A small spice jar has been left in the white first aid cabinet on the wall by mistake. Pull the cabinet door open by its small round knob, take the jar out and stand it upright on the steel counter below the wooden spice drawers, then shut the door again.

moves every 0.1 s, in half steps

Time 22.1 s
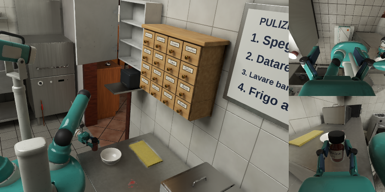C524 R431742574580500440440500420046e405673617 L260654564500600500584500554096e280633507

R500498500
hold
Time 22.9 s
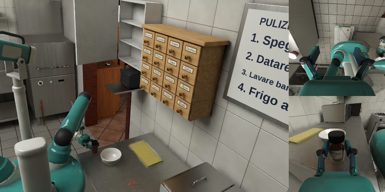C524 R431747574580501440440500420046e405679620 L260654564500600500584500554096e280633507

R501518498
R501512498
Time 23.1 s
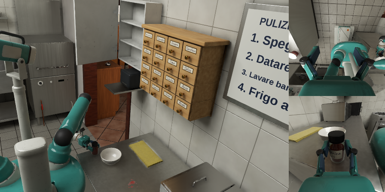C524 R431751574580501440440500420046e405682621 L260654564500600500584500554096e280633507

hold
hold
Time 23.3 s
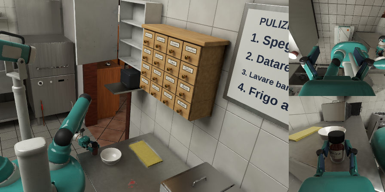C524 R431751574580501440440500420046e405683621 L260654564500600500584500554096e280633507

hold
R500500500500500500534
